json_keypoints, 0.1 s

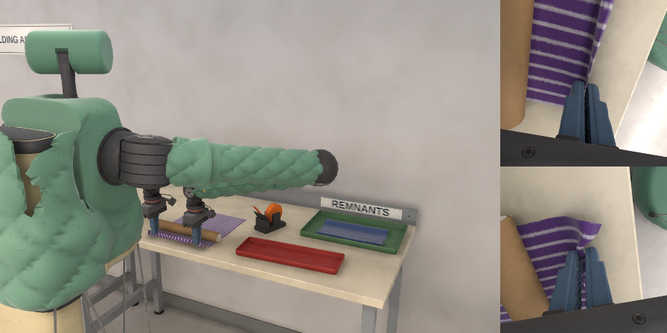R 519 -63 29, 1 0 -100, -100 -3 -1, 6. L 512 138 29, 0 0 -100, -100 -2 0, 2. Base. Camera -793 -1036 799, 84 47 -28, 49 -87 -1
{"right": {"points": [518.6, -63.6, 148.5, 532.3, -62.9, 28.6, 506.3, -63.6, 28.4]}, "left": {"points": [512.2, 137.9, 149.2, 501.3, 137.4, 29.2, 523.2, 137.9, 29.2]}, "base": [0.0, 0.0, 0.000]}

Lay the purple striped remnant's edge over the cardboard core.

{"right": {"points": [522.7, -63.3, 153.8, 533.6, -63.0, 33.7, 508.3, -63.6, 34.0]}, "left": {"points": [516.0, 137.8, 154.5, 501.3, 137.3, 34.7, 526.4, 137.9, 34.3]}}
